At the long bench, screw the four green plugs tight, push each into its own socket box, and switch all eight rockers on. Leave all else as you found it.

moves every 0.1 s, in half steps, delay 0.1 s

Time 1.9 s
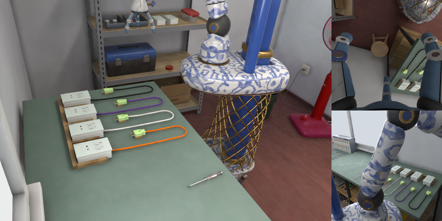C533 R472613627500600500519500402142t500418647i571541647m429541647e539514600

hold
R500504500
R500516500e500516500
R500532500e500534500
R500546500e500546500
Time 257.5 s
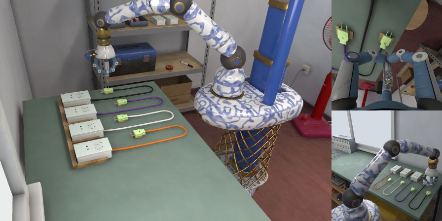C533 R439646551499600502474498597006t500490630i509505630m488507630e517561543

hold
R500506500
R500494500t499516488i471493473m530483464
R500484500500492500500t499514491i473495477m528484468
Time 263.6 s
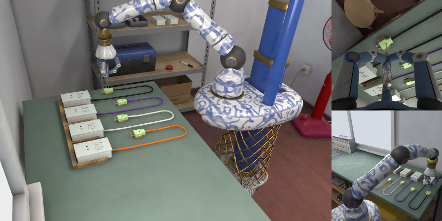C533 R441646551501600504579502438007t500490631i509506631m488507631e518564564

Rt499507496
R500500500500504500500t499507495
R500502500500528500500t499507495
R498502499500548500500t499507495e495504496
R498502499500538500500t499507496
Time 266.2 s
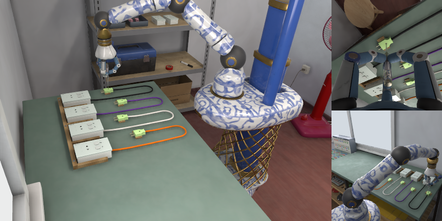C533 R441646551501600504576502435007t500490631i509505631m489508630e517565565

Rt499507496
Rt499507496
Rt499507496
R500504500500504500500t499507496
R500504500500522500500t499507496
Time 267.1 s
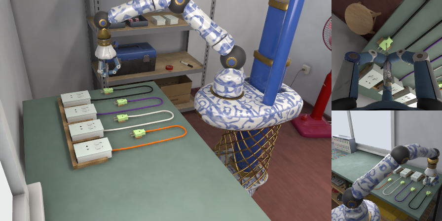C533 R441646551502600503558502418007t500490631i510505631m489508630e517564563

Rt499507496
R500504500500502500500t499510493i476495480m530485465
R500506500500508500500t498517486i469490468m533482452
R498508499500518500500t498518485i469489466m533481450
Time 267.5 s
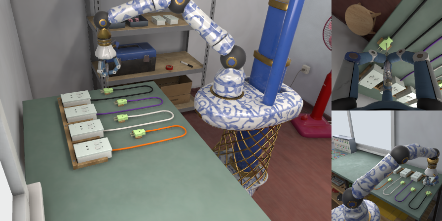C533 R441646551502600503556502417007t500490631i510505631m490508630e517564563

R498508499500534500500t498518485i468489466m532482454
R500506500500546500500t498518486m532483459
R499506502500534500500t498517486
Rt498517486m532483458
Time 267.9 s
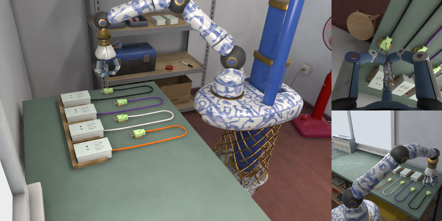C533 R440646551502600502534501406007t500491630i510505631m489508630e517564562

Rt498517486i468489466
Rt498517486
Rt498517486m532483459
R500504500t498517486
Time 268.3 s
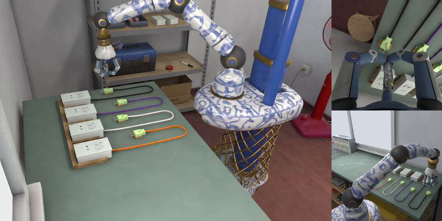C533 R440646551502600502533501406007t500491630i510505631m489508630e517564562

R500502500t498517486
R500500500t498517486m532483457
Rt498517486
Rt498517486
Rt498517486
R500500500501496498500t498517486
R500500500501468498500t498517486
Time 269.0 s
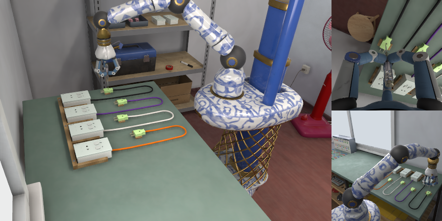C533 R441646551503600502534501406007t500491630i510505631m489508630e517564562

R500500500499438497500t498517486
R499500502499422497500t498517486
R499500502499424497500t498517486
R500500500499450497500t498517486
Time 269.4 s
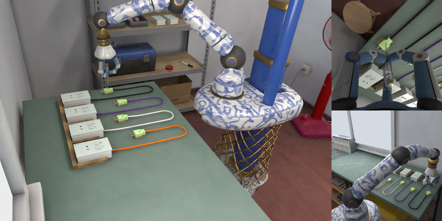C533 R440646551503600503570500428007t500491630i510505631m489508630e516565563

Rt498517486m532482457
R500500500500498500500t498517486
Rt498517486
Rt498517486
R503500499500508500500t498517486
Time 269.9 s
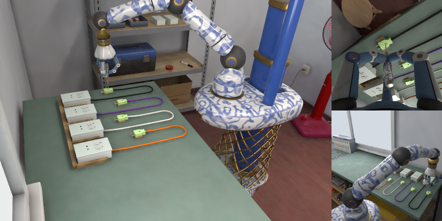C533 R440646551504600503580499440007t500491630i510505631m489508630e516566564

R503500497500514500500t498517486
Rt498517486
R500500500500504500500t498517486
Rt498517487
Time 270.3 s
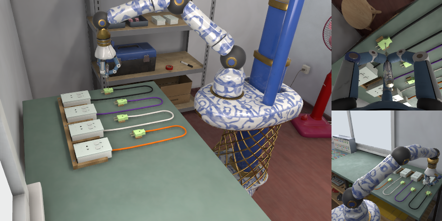C533 R441646551504600503576499435007t500491630i509505631m489508630e516566564

Rt498517486
R500502500500504500500t498517487
R500502500500522500500t498517487
R500502500500536500500t498517487m532483458
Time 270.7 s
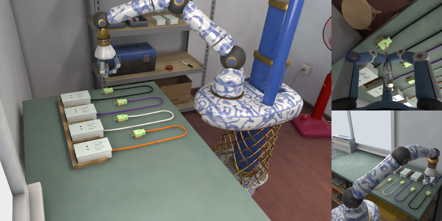C533 R441646551504600503574499432007t500491630i509505631m489508630e516566564

R500504500500530500500t498517487
Rt498517486m532482457
Rt498517487
Rt498517487m532482458
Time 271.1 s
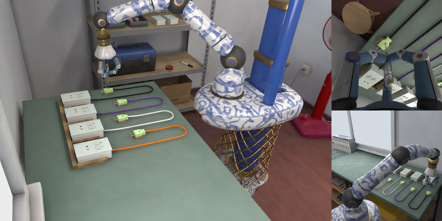C533 R441646551504600502562499421007t500491630i510505631m489508630e516565563

Rt498517487
R500506500500502500500t498517487
R498508499500508500500t498517487
R498510499500524500500t498517487
R498510499501542498500t498517487
R500510500501552498500t498517487
